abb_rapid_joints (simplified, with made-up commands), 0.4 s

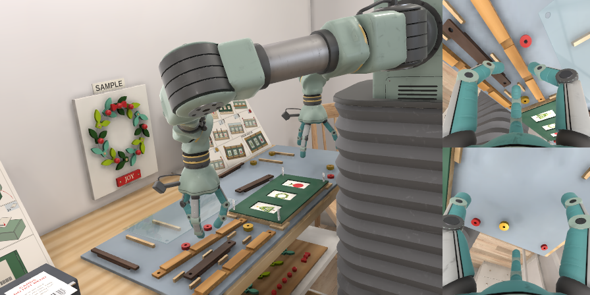R joints 82 51 -106 119 -131 86 -44, 408 -240 82, 0 1 -100, 0 -100 -1, 142, tips 0 -82 146, 71 41 147, -71 41 146. L joints 86 62 -115 111 -124 76 25, 416 352 65, 0 0 -100, 100 -9 0, 45, tips 0 30 147, 26 -15 147, -27 -15 146. Torso joints 427. Base. Camera -139 964 492, 59 -75 -28, -80 -59 -9
T_ROB_R: MoveAbsJ [82.1,50.8,-106.2,118.7,-131.0,86.4,-44.0], v10, fine, tool0;
T_ROB_R: g_MoveTo 142.1;
T_ROB_R: Set_thumb [0.0,-82.3,146.4];
T_ROB_R: Set_index [71.0,40.9,146.6];
T_ROB_R: Set_middle [-70.8,40.6,146.4];
T_ROB_L: MoveAbsJ [86.4,62.3,-114.5,110.7,-124.1,76.2,25.2], v10, fine, tool0;
T_ROB_L: g_MoveTo 44.7;
T_ROB_L: Set_thumb [0.0,30.1,146.8];
T_ROB_L: Set_index [26.2,-15.2,146.9];
T_ROB_L: Set_middle [-26.6,-15.4,146.4];
Set_torso [427.0];
Set_base [0.0,0.0,0.0];

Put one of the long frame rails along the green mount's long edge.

T_ROB_R: Set_thumb [0.0,-82.3,146.5];
T_ROB_R: Set_index [71.5,40.8,147.0];
T_ROB_R: Set_middle [-71.1,40.5,146.6];
T_ROB_L: MoveAbsJ [84.2,61.5,-114.6,109.2,-124.6,74.2,25.6], v30, fine, tool0;
T_ROB_L: g_MoveTo 45.0;
T_ROB_L: Set_thumb [0.0,30.9,146.8];
T_ROB_L: Set_index [26.5,-15.7,146.8];
T_ROB_L: Set_middle [-26.8,-15.4,146.3];
Set_base [0.1,0.1,0.0];
